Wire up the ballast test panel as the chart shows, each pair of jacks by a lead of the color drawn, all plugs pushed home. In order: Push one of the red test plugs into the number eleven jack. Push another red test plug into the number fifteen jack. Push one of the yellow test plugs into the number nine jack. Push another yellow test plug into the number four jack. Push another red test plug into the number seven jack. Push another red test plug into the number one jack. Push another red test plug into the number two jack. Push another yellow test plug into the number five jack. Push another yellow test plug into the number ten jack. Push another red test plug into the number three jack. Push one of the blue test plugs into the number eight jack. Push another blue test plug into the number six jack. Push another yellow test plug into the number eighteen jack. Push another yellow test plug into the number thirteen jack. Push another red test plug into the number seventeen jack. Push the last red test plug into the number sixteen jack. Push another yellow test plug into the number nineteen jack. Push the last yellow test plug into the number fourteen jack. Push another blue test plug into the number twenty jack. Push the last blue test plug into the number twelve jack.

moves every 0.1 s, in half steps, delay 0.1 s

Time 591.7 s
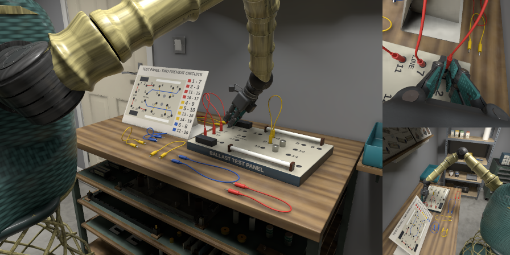C519 R540592541458581540569500573011e534463435

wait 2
R500502500
R500504500
R499504502
R500502500499500497500
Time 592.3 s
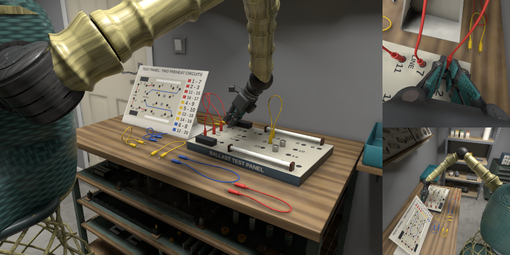C519 R540592541458581540569500573011e534464435

R503500495492500490500
R509498489485500486500
R513500487482500481500
R513504487480500480500
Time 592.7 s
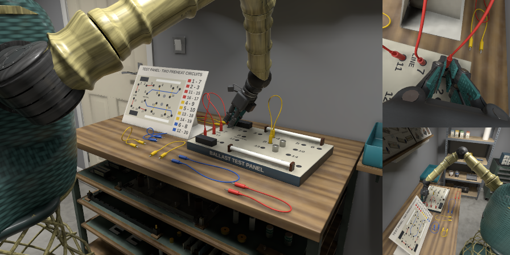C519 R541592540462585536569500573011e530460438

R509506489480500480500
R504506493482500481500
R501506498
hold
